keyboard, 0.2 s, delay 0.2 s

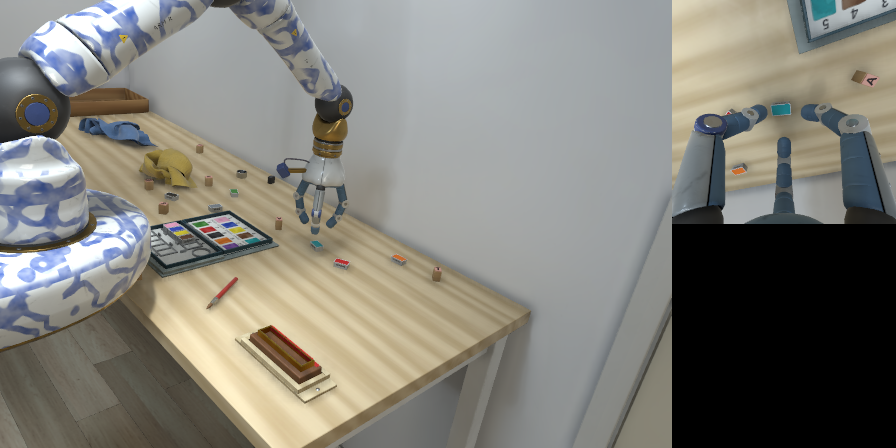R 17 456 1051, -2 100 -2, 9 2 100, 45, tips 0 -30 147, 27 15 147, -26 15 146. Base. Camera 517, 5 40 92, 99 -12 0

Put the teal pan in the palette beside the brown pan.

> d2 f4 q1
